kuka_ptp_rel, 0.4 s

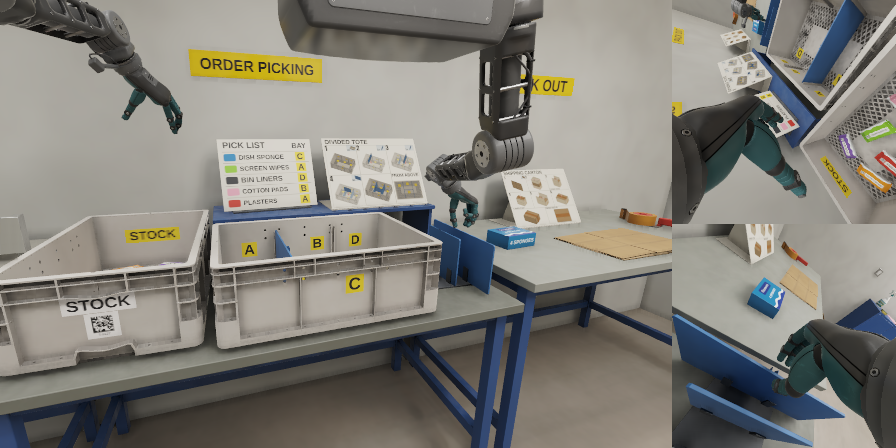R joints 2 13 9 78 -25 -79 87, 425 -510 197, 0 -1 -100, -5 -100 1, 30, tips 15 24 124, 24 69 126, 6 69 125, -10 40 66. L joints -18 75 16 111 91 -57 -90, 499 444 525, 58 26 -77, -8 96 26, 96, tips 15 12 123, 21 -106 124, 4 -106 125, -13 -107 122. Torso joints 628. Base. Camera -553 257 497, 92 -29 -25, -30 -95 1

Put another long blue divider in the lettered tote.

R: PTP_REL {A1 4.25, A2 0.04, A3 -1.05, A4 -12.58, A5 -1.65, A6 7.69, A7 3.71}
R: GRIP(29.5)
L: PTP_REL {A1 -0.15, A2 -0.11, A3 0.16, A4 0.07, A5 -0.07, A6 -0.07, A7 0.01}
